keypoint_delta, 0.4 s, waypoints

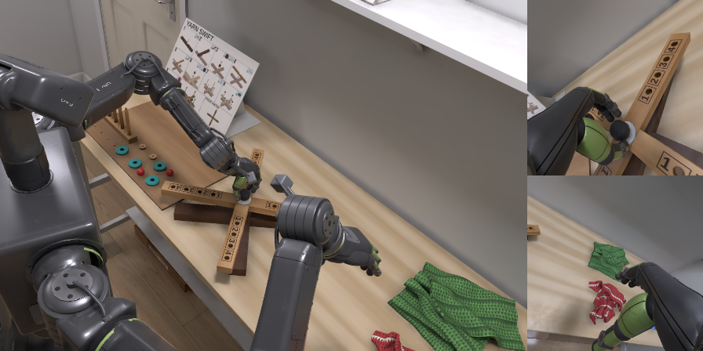R 188 657 480, 0 100 0, 89 0 45, 96, tips 15 -12 123, 21 106 124, 4 106 125, -13 107 122, -28 104 102. L 32 906 914, 0 100 0, -66 0 -75, 39, tips 14 -20 124, 23 -74 126, 6 -73 125, -10 -40 66, -21 -39 60. Base. Camera 1023, 6 67 74, 100 -9 0

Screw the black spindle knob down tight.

R501500499 L500501497530501495467500508t501496500i500505500m500505500r500500500l501500499 B500500500
